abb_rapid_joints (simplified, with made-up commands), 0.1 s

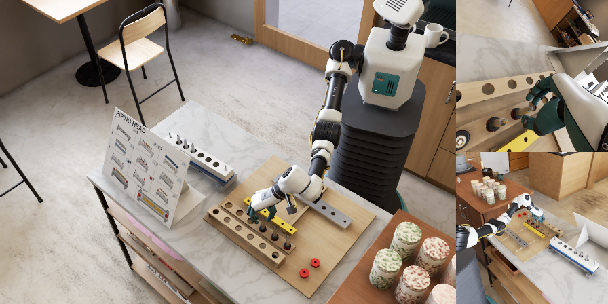R joints 65 -6 43 -38 -89 67, 690 -270 880, 0 0 -100, 40 -92 0, 27, tips 15 26 124, 24 68 125, 6 68 125, -10 40 66, -22 39 60. Torso joints 264. Base. Camera 1520 45 2160, -61 -32 -73, -40 91 -6
MoveAbsJ [64.8,-5.5,43.4,-37.9,-88.7,67.3], v10, fine, tool0;
g_MoveTo 26.8;
Set_thumb [14.9,26.1,124.3];
Set_index [23.7,68.0,125.2];
Set_middle [6.0,67.8,125.2];
Set_ring [-9.8,40.4,65.8];
Set_little [-21.7,38.9,59.9];
Set_torso [264.4];
Set_base [0.0,0.0,0.0];

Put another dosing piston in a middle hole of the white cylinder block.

MoveAbsJ [64.1,-5.5,43.0,-37.9,-87.7,68.0], v80, fine, tool0;
g_MoveTo 18.4;
Set_thumb [14.8,30.3,124.3];
Set_index [23.7,64.7,125.1];
Set_middle [6.0,63.5,125.1];
Set_ring [-9.8,40.4,65.6];
Set_little [-21.4,39.7,59.3];
Set_base [0.1,-0.1,0.0];
